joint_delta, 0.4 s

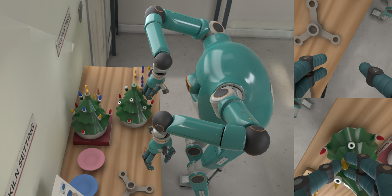R joints 132 24 -80 100 104 -93 64, 362 83 200, 18 -16 -97, 78 62 4, 2, tips 0 -10 146, 12 10 147, -12 8 147. L joints 80 124 -58 120 -66 85 -135, 328 452 200, 0 0 -100, -91 -42 0, 48, tips 0 33 146, 12 -32 147, -12 -32 147. Torso joints 437. Base. Camera 402 1207 1282, -2 -71 -70, -100 -2 4

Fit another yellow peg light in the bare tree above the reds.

R493457484450469501449498t500502499i500497499m500499499 L500501499500501499499500t500500500i500500500m500500500
